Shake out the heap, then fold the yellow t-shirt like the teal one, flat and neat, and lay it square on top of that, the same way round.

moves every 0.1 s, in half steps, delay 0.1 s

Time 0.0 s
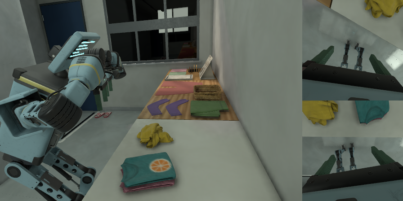C519 R439573452500600500503500400110e426553385 L431579525500600500504500400110e435556594

hold
B503502497
B510508488
B520516476
B529523466
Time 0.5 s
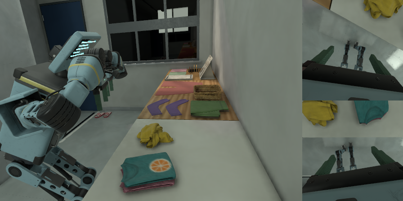C519 R440572451500600500501500400110e426553385 L433578524500600500502500400110e438556594

B535527460
B538529456
B537529456
B534526460
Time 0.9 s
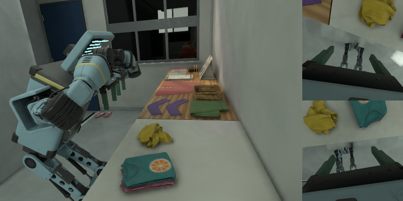C519 R450573452500600500488500401110e426553388 L452579525500600500489500401110e463556593

B528521467
B520515476
B510508487
hold
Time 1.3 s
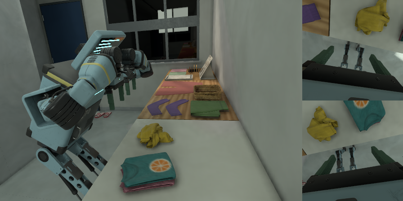C519 R456573452499600500479500402110e427553389 L465579524499600500480500402110e485556590

hold
hold
hold
hold
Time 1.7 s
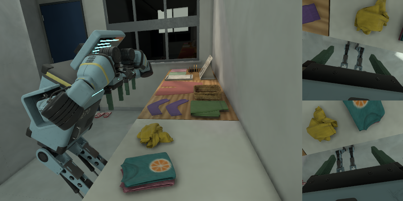C519 R455573451500600500479500402110e426553389 L464579524500600500480500402110e486556590

hold
hold
R485506490500512500495e476490485 L510504485500486500500e497486496
R470514478500526500491e453486472 L520510468500474500495e495470491
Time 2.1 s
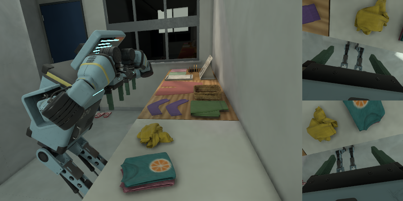C519 R455573451500600500478500402110e426553389 L465579523500600500481500402110e486556590

R465514474500530500500e445486469 L521512462502470498500e494462485
R465514474500530500495e443486473 L521514462502468498500e496464485
R469516476500528500500e445488475 L522516464500470498500e494468485
R469516476500528500495e444490477 L522518464500470498496e494472483
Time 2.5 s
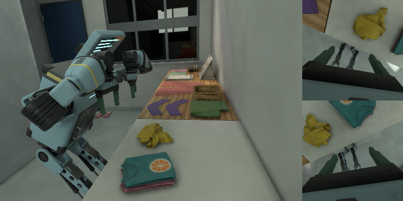C519 R448576446500600500457500410096e415550383 L470582515500600502505501400105e485549587

R469514476500530500500 L521520462500470500500e497482477
R471514476500530500495 L521520462500468500497
R472514478500530500500 L521520462500468498500
R474514479500528500496 L519522464500470498500
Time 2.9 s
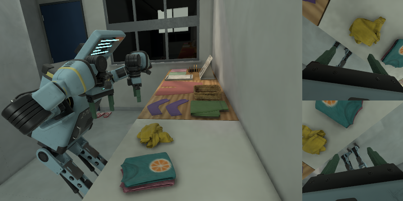C519 R441580440500600500438500422086e405549379 L475586507500600502528502404098e484545582

R476514479500528500500 L517524464500470498500
R476514479500530500495 L517524464500470498495
R478514479500530500500 L517526464500470498500
R480514479500528500500 L517526464500470498500
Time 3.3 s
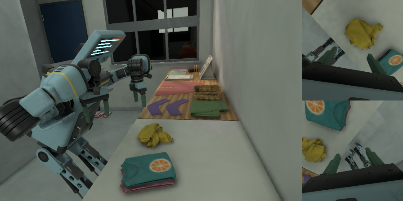C519 R435583435500600500420500440077e395554375 L479592498501600503552502415093e484547572

R480514479500528500500 L517526464500470498500
R480514481500530500495 L515528463500470498495
R482514482500530500500 L515532463500470498500
R484514482500528500500 L515534462500470498500
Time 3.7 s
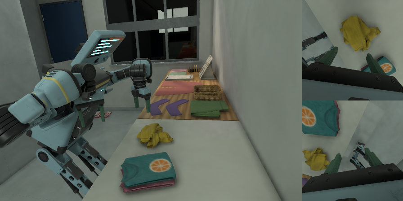C519 R431586432500600500410500457072e389556374 L482598491501600504568502427088e484548566

R484512482500528500500 L515534463500470498500
R484512482500528500495 L513536463500470498495
R484512482500530500500 L513538463500470498500
R486514482500530500500 L513540463500470498497
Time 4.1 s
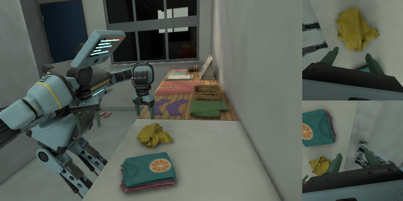C519 R428589428500600500403500477067e382559372 L485606483501600505583502445083e483552558

R486514482500528500500 L513542463500470498500
R488512484500528500496 L511546463500470498500
R488512484500530500500 L511546463500470496500
R490512485500530500500 L511546463500470496495
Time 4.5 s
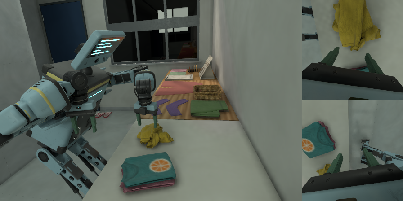C519 R425591424500600500400500500063e375562372 L488615475501600506594501466080e481557549

R492512485500528500500 L509546463498470498500
R492512487500526500500 L508544465500472498500
R495508491500516500500 L507528479500482498500
R498502496500506500503
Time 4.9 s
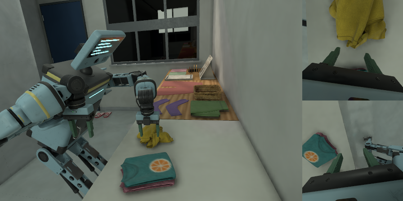C519 R423594421500600500402500520063e370565372 L490625467501600507599500487075e478563540

hold
R502498502500498500495
hold
R500500500500500500500
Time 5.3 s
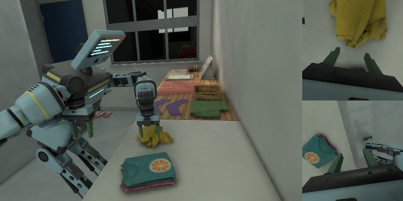C519 R423594421500600500402500521060e369565372 L490625467502600507599499488075e477564539

hold
hold
L500518502
L500538502
L500544504
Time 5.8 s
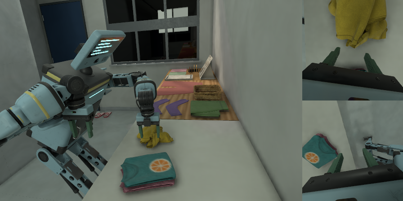C519 R423594421500600500402500521060e369565372 L490627467502600507599499488075e478564539

L500544504
L500544504
L500540502
L500524500
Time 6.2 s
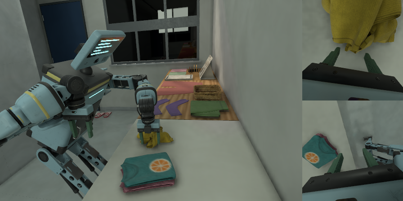C519 R423594421500600500402500521060e369565372 L490637468502600507599499488075e478570539

hold
hold
hold
L500502500
L500506500
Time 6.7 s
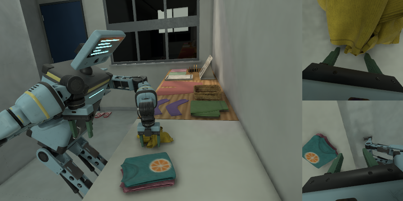C519 R423594421500600500402500521060e369565372 L490640468502600507599499488075e478571539

L500510500
L500510500
L500508500
L500508500
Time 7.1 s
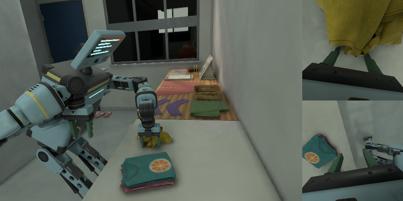C519 R423594421500600500402500521060e369565372 L490641468502600507599499488075e478572539

L500510500
L500500500
hold
hold
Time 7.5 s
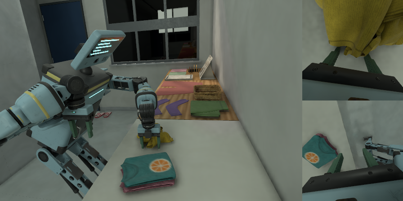C519 R423594421500600500402500521060e369565372 L490642468501600507599500488075e478573539

hold
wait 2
L500500500500500500485
hold
hold
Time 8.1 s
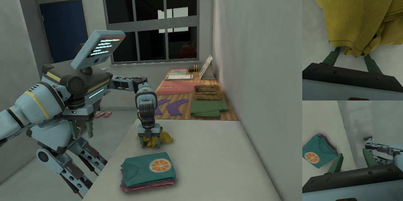C519 R423594421500600500402500521060e369565372 L490642468501600507599499488071e478573539

hold
L500500500500502500485
hold
hold
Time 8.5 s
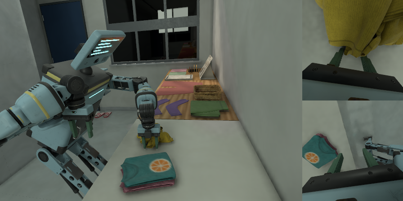C519 R423594421500600500402500521060e369565372 L490642468502600507599499487046e478573539

hold
L500500500500500500490
L500500500500500500490
L500500500500500500495
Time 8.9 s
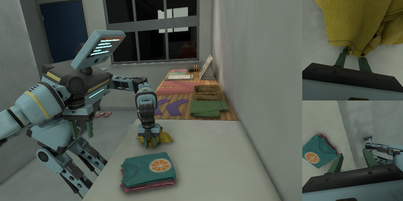C519 R423594421500600500402500521060e369565372 L490642468502600507599499487035e478573539

hold
hold
hold
L500500500500500500490
L500500500500500500490
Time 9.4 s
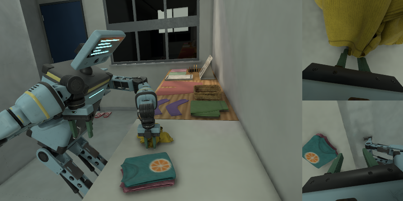C519 R423594421500600500402500521060e369565372 L490642468502600507599499487020e478573539

L500500500500500500495
hold
hold
hold
L500500500500500500493
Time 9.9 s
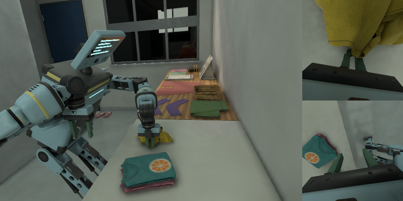C519 R423594421500600500402500521060e369565372 L490642468502600507599499487015e478573539

L500500500500500500493
L500500500500500500495
hold
hold
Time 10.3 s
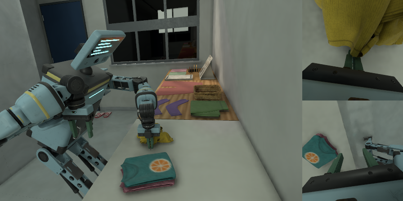C519 R423594421500600500402500521060e369565372 L490642468502600507599499487004e478573539

hold
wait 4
R502500502500506500500 L508480497498494500500
R501502506500512500500 L519460494494490497500
R503502508500514500500 L525452493493488495500
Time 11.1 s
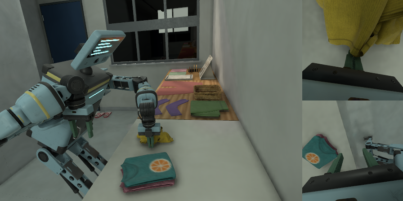C519 R423594421500600500403500524060e370565372 L491639468502600506599499490004e478572539

R505502509500514500500 L525456495494488497500
R507502511500514500500 L527458497494488497500
R509502511500514500500 L529462497494488497500
R510502513500514500500 L529464497495488495500
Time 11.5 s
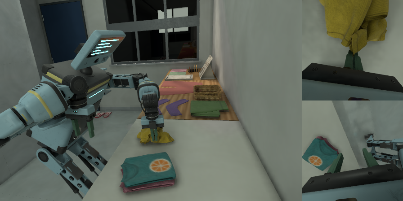C519 R424595423500600500406500534060e372564372 L497629467504600501600496499004e479567541

R510502515502514500500 L530466500495486495500
R510502515502514500500 L534470502493482495500
R512504518500514500500 L538470505490478497500
R512504520500514500500 L541472509490474497500
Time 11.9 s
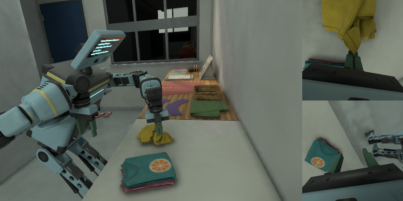C519 R427595426500600500410499545060e377563372 L504622467508600497599493511004e479563542

R512502520500514500500 L547472514491472495500
R514502520500514500500 L548474518491474495500
R514504520500514500500 L548474522490474497500
R513504522500514500500 L549476524490474497500
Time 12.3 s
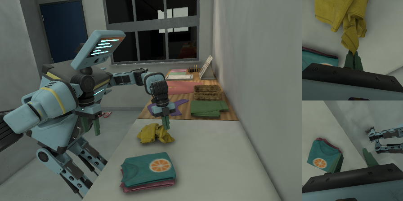C519 R430596431499600500416499554060e383561372 L514616470512599492595491531004e481561546

R511504524500514498500 L549478526491474495500
R511504524500518498500 L547480528491474495500
R513504524500520500500 L544480532491474495500
R519504526500520500500 L541482531488474497500
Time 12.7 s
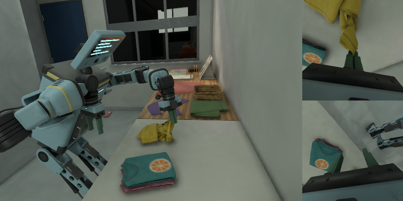C519 R433597437500600500425500566060e392559374 L525611477518597487585491552004e483558554

R521504527500520500500e539484511 L537484531490474497500
R521504529500520500500e539484511 L532486532492474497500
R522504531500520500500e545486514 L528486534494472499500
R524504535500520500500 L528488536496472502500
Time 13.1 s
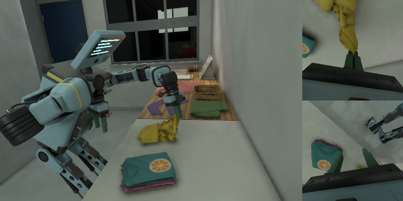C519 R437598442500600500434500575060e399557375 L532608484522596484574494567004e485557560

R526504535500520498500 L529488540496472502500
R528504538502520498500 L527490542496472500500
R529504540502520500500 L525488545496472500500
R531504542500520500500 L522488547496472500500
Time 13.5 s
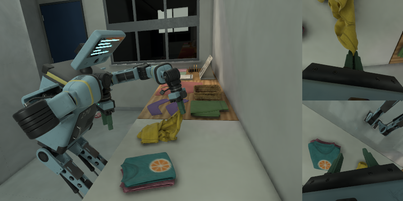C519 R442599450500600500447500585060e410554380 L538605492525596486558496581004e485556565

R531504542500520500500 L524488549496472502500
R533504542500520500500e548484532 L522490553496472502500
R533506544500520500500e550482538 L521492555496472502500
R535504547500520498500 L519494557496474500500
